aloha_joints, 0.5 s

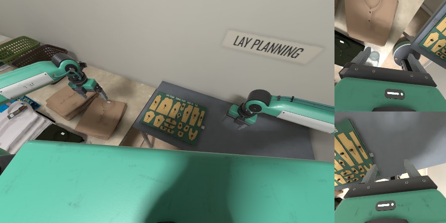R joints 71 73 -94 129 71 -77 87, 408 -330 185, 1 0 -100, -48 -88 0, 80. L joints 69 77 -77 113 -97 85 -144, 485 438 250, 0 0 -100, 0 -100 0, 110. Torso joints 821. Base. Camera 122 5 746, 52 4 -86, 7 -100 0
[1.197, 1.349, -1.340, 1.974, -1.699, 1.478, -2.519, 1.00, 1.237, 1.269, -1.633, 2.250, 1.241, -1.337, 1.523, 0.72, 0.821, 0.000, 0.000, 0.000]

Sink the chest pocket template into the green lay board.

done
